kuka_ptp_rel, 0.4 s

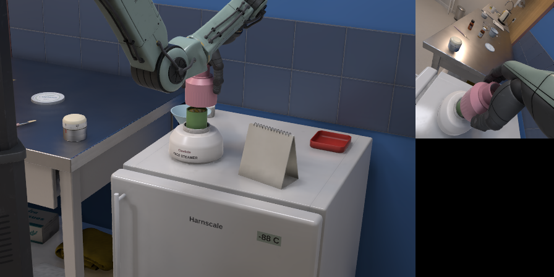R joints -24 27 86 39 -109 -78, 506 326 200, 0 -1 -100, -45 89 -1, 75, tips 19 9 149, 31 103 150, 8 103 150, -13 52 68. Torso joints 816. Base. Camera -297 -1174 731, 45 81 -37, 88 -47 3

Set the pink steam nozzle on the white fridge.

PTP_REL {A1 4.19, A2 -1.10, A3 0.50, A4 -4.15, A5 11.94, A6 14.67}
GRIP(60.0)
